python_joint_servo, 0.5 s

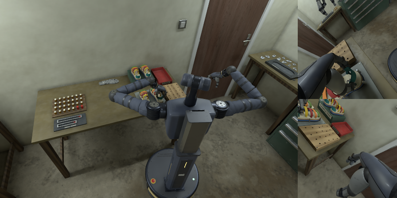R joints 84 83 -64 116 99 -71 -1, 461 -331 169, 0 0 -100, 82 57 0, 82, tips 15 -2 124, 24 95 125, 6 95 125, -10 41 66, -21 39 59. L joints 79 60 -79 125 94 -57 -12, 415 123 57, 0 -1 -100, -27 96 -1, 41, tips 15 -17 124, 24 -72 125, 6 -75 126, -10 -43 56, -22 -41 51. Torso joints 595. Base. Camera -714 337 1143, 71 -7 -70, -6 -100 4
right.servo_j([1.462, 1.448, -1.112, 2.022, 1.724, -1.243, -0.019])
right.gripper.move(0.082)
right.move_thumb(0.015, -0.002, 0.124)
right.move_index(0.024, 0.095, 0.125)
right.move_middle(0.006, 0.095, 0.125)
right.move_ring(-0.010, 0.041, 0.066)
right.move_little(-0.021, 0.039, 0.059)
left.servo_j([1.382, 1.043, -1.386, 2.180, 1.636, -0.998, -0.204])
left.gripper.move(0.041)
left.move_thumb(0.015, -0.017, 0.124)
left.move_index(0.024, -0.072, 0.125)
left.move_middle(0.006, -0.075, 0.126)
left.move_ring(-0.010, -0.043, 0.056)
left.move_little(-0.022, -0.041, 0.051)
torso.move(0.595)
base.move(0.000, 0.000, 0.000)

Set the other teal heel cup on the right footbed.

right.move_index(0.023, 0.095, 0.125)
right.move_middle(0.006, 0.096, 0.125)
right.move_ring(-0.010, 0.040, 0.066)
left.servo_j([1.356, 1.042, -1.398, 2.178, 1.608, -0.976, -0.210])
left.gripper.move(0.026)
left.move_thumb(0.015, -0.025, 0.123)
left.move_index(0.023, -0.069, 0.125)
left.move_middle(0.006, -0.068, 0.124)
left.move_ring(-0.011, -0.043, 0.056)
left.move_little(-0.021, -0.041, 0.051)
